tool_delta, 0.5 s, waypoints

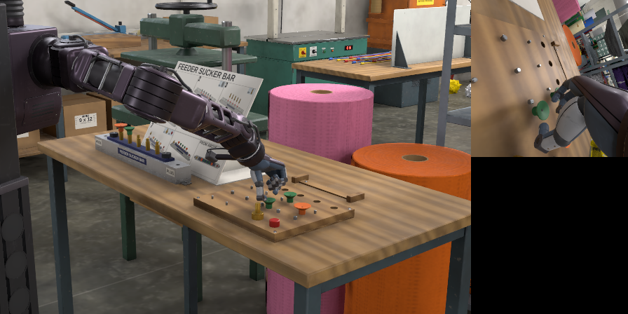R 80 506 1457, 25 96 -15, 52 0 85, 25, tips 13 14 91, 13 65 91, 5 36 62, -8 34 55, -18 33 50. Base. Camera 550, 0 27 96, 100 0 0

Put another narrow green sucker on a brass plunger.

R509505522500500500499t500500500i500500500m500500500r500500500l500500500 B500500500
